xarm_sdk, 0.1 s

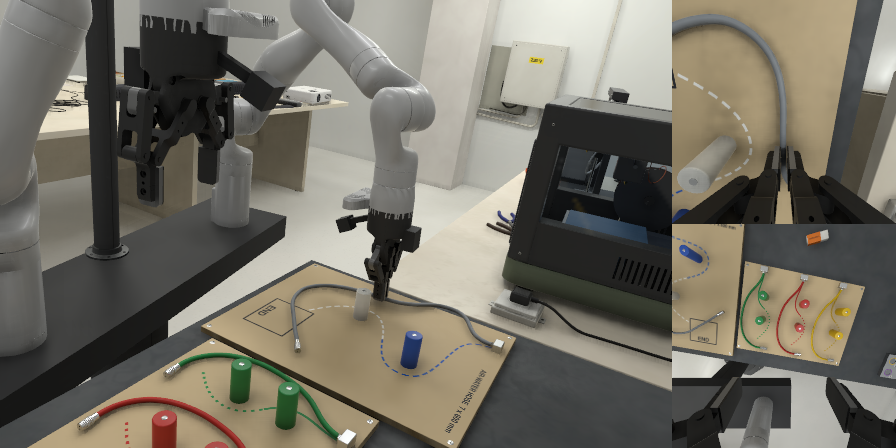R 435 -428 293, 0 0 -100, 0 -100 0, 85. L 564 -15 34, 4 0 -100, 14 99 1, 6. Camera 729 -847 447, -28 90 -34, 93 34 12
right.set_servo_cartesian([434.7, -428.2, 292.8, 179.9, 0.0, 0.0])
right.set_gripper_position(849)
left.set_servo_cartesian([563.9, -14.6, 34.1, 179.7, 2.3, 171.8])
left.set_gripper_position(60)

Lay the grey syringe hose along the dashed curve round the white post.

right.set_servo_cartesian([434.7, -428.4, 292.7, 180.0, 0.0, 0.0])
left.set_servo_cartesian([589.7, -53.2, 37.3, 180.1, 5.8, 167.7])
left.set_gripper_position(0)
